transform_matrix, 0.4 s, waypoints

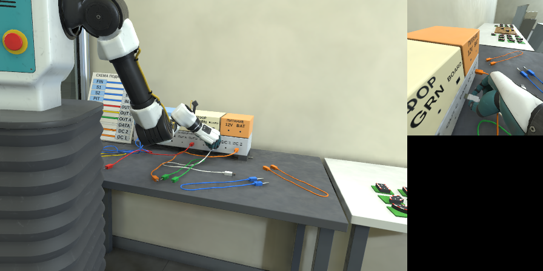R 498 -526 63, 54 -20 -82, -35 -94 0, 4, tips 15 34 124, 16 60 125, 7 45 62, -10 43 56, -22 42 51. Base. Camera -724 -370 395, 97 -9 -23, -8 -100 6
matrix: 0.767 -0.352 0.536 0.498 -0.288 -0.936 -0.203 -0.526 0.573 0.001 -0.820 0.063; gripper: 0.004; thumb: 0.015 0.034 0.124; index: 0.016 0.060 0.125; middle: 0.007 0.045 0.062; ring: -0.010 0.043 0.056; little: -0.022 0.042 0.051
base: 0.000 0.000 0.000

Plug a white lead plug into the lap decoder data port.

matrix: 0.750 -0.405 0.523 0.499 -0.332 -0.914 -0.232 -0.526 0.572 0.000 -0.820 0.063; gripper: 0.000; thumb: 0.020 0.063 0.111; index: 0.022 0.033 0.111; middle: 0.007 0.045 0.063; little: -0.021 0.042 0.051
